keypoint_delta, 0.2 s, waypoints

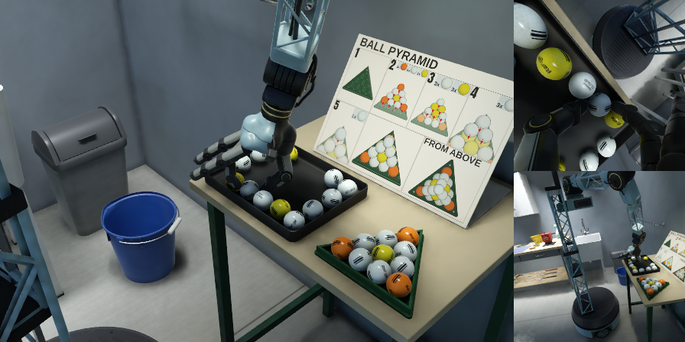R -32 695 978, -30 96 0, -95 -30 3, 38, tips 0 -31 176, 30 123 159, 0 30 178, -30 122 159. Camera 736, -2 56 83, 100 3 0

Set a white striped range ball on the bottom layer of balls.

R500500500485495501515505500t500507498i500492506m500488496r500492506
